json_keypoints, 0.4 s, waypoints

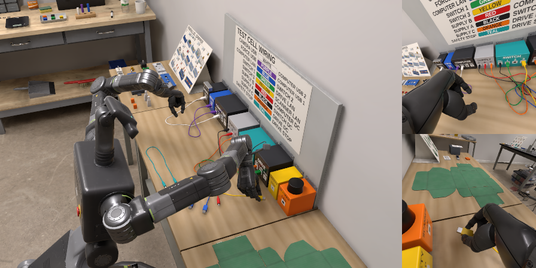R 604 -125 67, 36 -27 -89, -60 -80 0, 4, tips 15 33 124, 16 58 125, 7 45 63, -10 42 56, -22 42 51. L 420 317 240, 13 -22 -97, -87 -50 0, 12, tips 14 -28 124, 15 -66 126, 7 -43 74, -10 -40 66, -21 -39 59. Base. Camera 5 -1066 1183, 28 75 -59, 94 -35 0
{"right": {"points": [560.3, -92.7, 173.7, 610.9, -115.0, 66.6, 596.7, -134.2, 66.5], "thumb": [15.2, 32.7, 123.9], "index": [15.8, 58.0, 125.3], "middle": [6.7, 45.1, 63.0], "ring": [-10.3, 42.5, 55.9], "little": [-21.9, 42.0, 50.7]}, "left": {"points": [404.8, 343.6, 356.3, 406.3, 309.1, 240.3, 434.0, 325.1, 240.3], "thumb": [14.4, -27.6, 124.1], "index": [15.0, -66.1, 125.6], "middle": [6.7, -43.3, 73.6], "ring": [-10.3, -40.0, 65.7], "little": [-21.3, -39.3, 59.5]}, "base": [0.0, 0.0, 0.000]}

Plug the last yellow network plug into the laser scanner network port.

{"right": {"points": [557.0, -133.3, 180.6, 611.9, -138.8, 73.5, 605.7, -157.8, 73.2], "thumb": [20.3, 65.2, 108.7], "index": [21.9, 26.9, 108.6], "middle": [6.7, 45.1, 62.9], "ring": [-10.6, 42.8, 55.8], "little": [-21.5, 42.0, 50.6]}, "left": {"points": [404.9, 343.5, 356.3, 406.4, 309.0, 240.3, 433.8, 324.9, 240.3], "thumb": [14.5, -27.6, 124.1], "index": [14.8, -66.5, 125.0], "middle": [6.6, -43.4, 73.7], "ring": [-10.4, -39.9, 65.7], "little": [-21.0, -39.4, 59.5]}, "base": [0.0, -0.1, 0.000]}
